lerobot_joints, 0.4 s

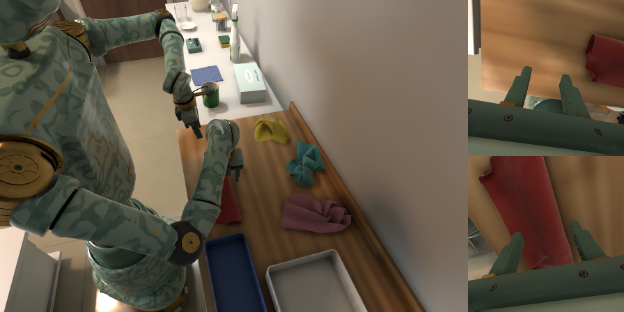R joints 57 18 -66 98 100 -128 27, 432 -56 62, -1 2 -100, 100 -7 -1, 66. L joints 87 41 -101 129 93 -99 122, 373 142 103, 19 1 -98, 0 -100 -1, 41. Torso joints 357. Base. Camera 371 -551 767, 12 63 -77, 98 -20 -1
{"right_j1.pos": 56.7, "right_j2.pos": 18.1, "right_j3.pos": -65.5, "right_j4.pos": 97.7, "right_j5.pos": 99.9, "right_j6.pos": -127.6, "right_j7.pos": 26.7, "right_grip.pos": 60, "left_j1.pos": 86.6, "left_j2.pos": 40.7, "left_j3.pos": -101.2, "left_j4.pos": 129.4, "left_j5.pos": 92.5, "left_j6.pos": -98.9, "left_j7.pos": 122.2, "left_grip.pos": 37, "t1.pos": 357.2, "forward.pos": 0.0, "left.pos": 0.0, "turn_left.pos": 0.0}

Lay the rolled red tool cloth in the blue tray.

{"right_j1.pos": 54.0, "right_j2.pos": 16.4, "right_j3.pos": -65.6, "right_j4.pos": 94.4, "right_j5.pos": 94.3, "right_j6.pos": -125.4, "right_j7.pos": 17.0, "right_grip.pos": 60, "left_j1.pos": 86.6, "left_j2.pos": 40.7, "left_j3.pos": -101.2, "left_j4.pos": 129.3, "left_j5.pos": 92.5, "left_j6.pos": -98.8, "left_j7.pos": 122.2, "left_grip.pos": 38, "t1.pos": 357.2, "forward.pos": 0.3, "left.pos": -0.2, "turn_left.pos": 0.0}
